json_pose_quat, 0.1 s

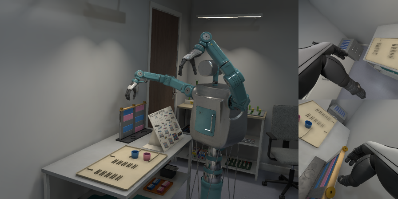R 425 -580 339, -1 0 -100, 96 30 -1, 42, tips 15 19 124, 21 75 125, 4 76 125. L 478 183 624, 0 0 -100, -100 0 0, 96, tips 15 12 123, 21 -106 124, 4 -106 125. Base. Camera 1494 1355 750, -53 -83 -18, -84 54 4
{"right": {"position": [0.425, -0.580, 0.339], "rotation": [0.004, -0.593, -0.805, 0.002], "gripper": 0.042, "thumb": [0.015, 0.019, 0.124], "index": [0.021, 0.075, 0.125], "middle": [0.004, 0.076, 0.125]}, "left": {"position": [0.478, 0.183, 0.624], "rotation": [0.000, 0.707, -0.707, -0.002], "gripper": 0.096, "thumb": [0.015, 0.012, 0.123], "index": [0.021, -0.106, 0.124], "middle": [0.004, -0.106, 0.125]}, "base": [0.000, 0.000, 0.000]}

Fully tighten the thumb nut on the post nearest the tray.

{"right": {"position": [0.448, -0.566, 0.339], "rotation": [0.001, -0.575, -0.818, -0.001], "index": [0.021, 0.076, 0.125], "middle": [0.004, 0.077, 0.125]}, "left": {"position": [0.478, 0.184, 0.624], "rotation": [0.001, 0.707, -0.707, -0.001]}}
